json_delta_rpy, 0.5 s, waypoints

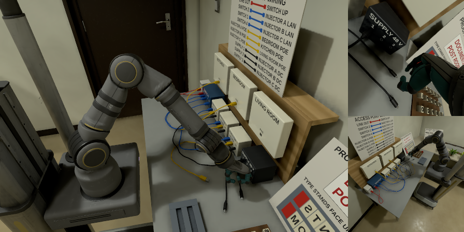R 518 -64 815, -3 -12 -99, 97 -25 0, 8, tips 15 25 90, 15 54 92, 5 37 62. Base. Camera 276 -510 1455, 8 81 -58, 99 -14 -7

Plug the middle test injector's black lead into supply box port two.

{"arm": {"position": {"x": 20.4, "y": 1.1, "z": -52.0}, "rotation": {"roll": 0.1, "pitch": -0.3, "yaw": -0.1}, "thumb": {"thumb_x": -0.8, "thumb_y": -0.1, "thumb_z": 0.0}, "index": {"index_x": -0.2, "index_y": 0.0, "index_z": -0.1}, "middle": {"middle_x": 0.0, "middle_y": 0.0, "middle_z": 0.1}}, "base": {"forward": -0.1, "left": 0.3, "turn_left": 0.0}}
